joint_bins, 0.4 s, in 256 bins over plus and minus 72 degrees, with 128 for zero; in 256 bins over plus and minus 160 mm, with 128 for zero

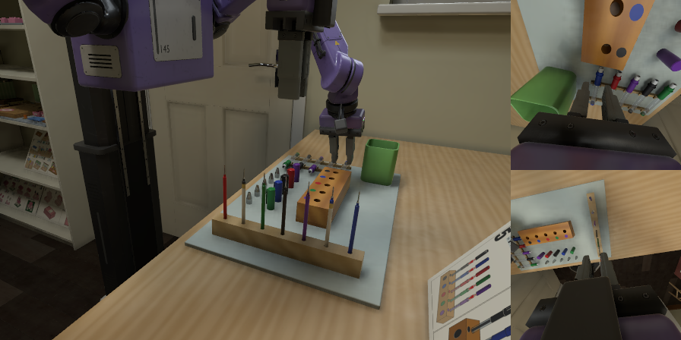R joints 130 53 55 103 -36 -101 74, 499 -262 272, 0 0 -100, -3 -100 0, 20. L joints 122 -18 17 82 -18 -52 150, 534 86 67, 8 26 -96, -100 4 -8, 26. Torso joints 756. Base. Camera 630 -701 333, -36 86 -37, 92 39 2

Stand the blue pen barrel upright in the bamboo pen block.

128 128 128 128 128 128 128 55 118 128 126 123 122 133 130 71 128 128 128 128
